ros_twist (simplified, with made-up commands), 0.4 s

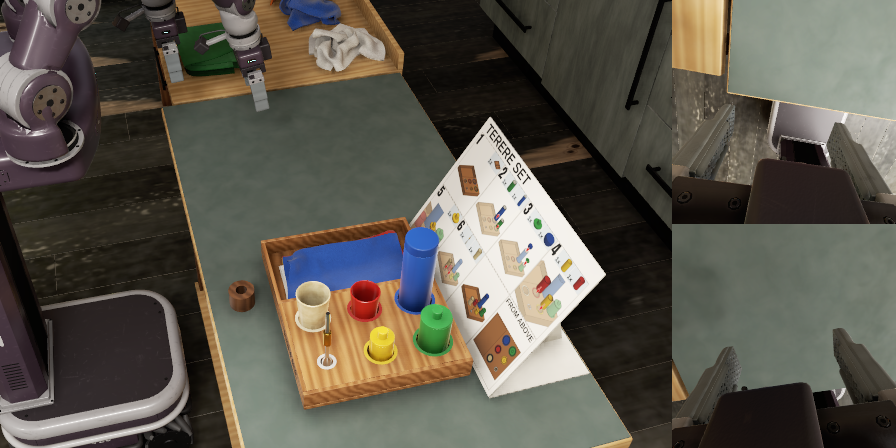R 469 58 176, 14 0 -99, 3 -100 0, 90. L 312 207 174, 9 -1 -100, 2 -100 1, 90. Base. Camera 232 -1383 1158, 20 70 -68, 97 -26 2

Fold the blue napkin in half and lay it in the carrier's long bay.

right_twist: {linear: {x: -0.001, y: 0.001, z: 0.000}, angular: {x: 0.00, y: 0.00, z: 0.00}}
right_gripper: {position: 0.090}
left_twist: {linear: {x: -0.001, y: 0.003, z: 0.000}, angular: {x: 0.00, y: 0.00, z: 0.00}}
left_gripper: {position: 0.090}
cmd_vel: {linear: {x: 0.000, y: 0.000}, angular: {z: 0.000}}
